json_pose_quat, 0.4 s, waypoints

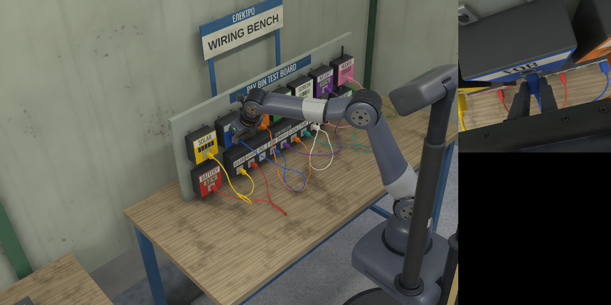R 613 260 212, 48 1 -88, 4 -100 1, 17. Base. Camera -603 1150 1242, 67 -46 -58, -62 -78 -8
{"arm": {"position": [0.613, 0.260, 0.212], "rotation": [0.001, -0.969, -0.018, -0.247], "gripper": 0.017}, "base": [0.000, 0.000, 0.000]}

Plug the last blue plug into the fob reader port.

{"arm": {"position": [0.614, 0.259, 0.212], "rotation": [0.000, -0.968, -0.014, -0.251], "gripper": 0.031}}
